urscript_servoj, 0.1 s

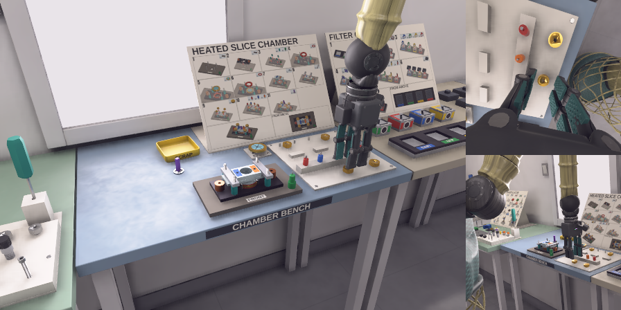R joints 152 26 -28 139 -65 -8 -21, 404 -459 47, 0 0 -100, -75 66 0, 36. Torso joints 602. Base. Camera 298 285 440, 44 -76 -48, -87 -49 -2
servoj([2.6490, 0.4613, -0.4835, 2.4310, -1.1355, -0.1394, -0.3657])
rq_move(172)
set_torso([0.602])
set_base([0.000, 0.000, 0.0000])

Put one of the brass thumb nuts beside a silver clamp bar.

servoj([2.5982, 0.4409, -0.4823, 2.4225, -1.1402, -0.0918, -0.3507])
set_base([0.000, 0.000, -0.0001])
